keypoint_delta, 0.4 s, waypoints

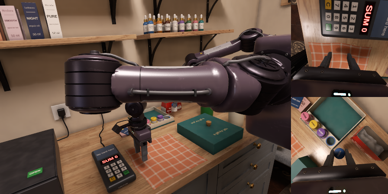R 154 379 951, -34 94 6, 17 0 99, 34. L -49 420 545, 0 100 0, -49 0 87, 50. Base. Camera 478, -2 32 95, 100 8 0

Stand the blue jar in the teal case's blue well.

R447514469500499507497499494 L499501500500499500500499500 B500500500
